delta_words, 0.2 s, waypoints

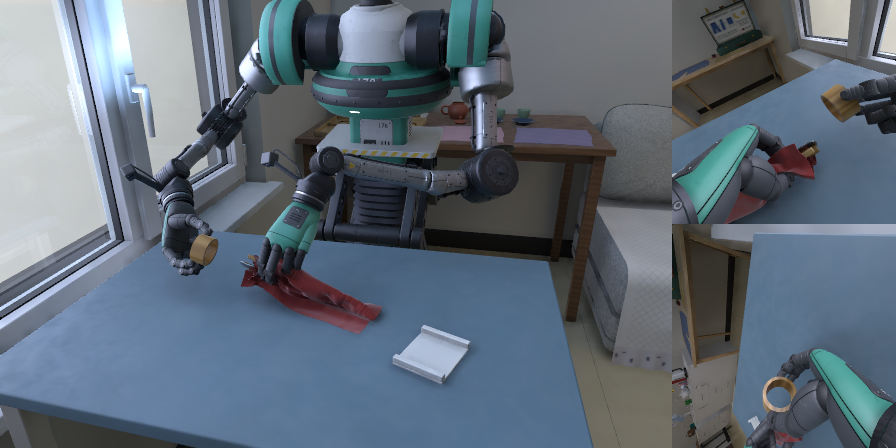R -256 379 805, 73 0 -68, -37 84 -40, 45, tips 15 15 125, 24 75 126, 5 75 125, -10 43 56, -22 42 51. L -127 426 792, -28 95 11, 34 -1 94, 5, tips 15 -37 123, 24 -57 125, 6 -57 125, -10 -43 56, -22 -42 51. Base. Camera 478, -1 39 92, 100 3 0

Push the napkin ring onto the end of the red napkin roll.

R left 40 down 8 near 62 tipleft 1 close 15t501519497i499491499m500492498r501499500l501499501 L left 1 down 21 away 8 tipaway 0 close 5t501492497i498504499m499504498r500501501l500500500 B499500500
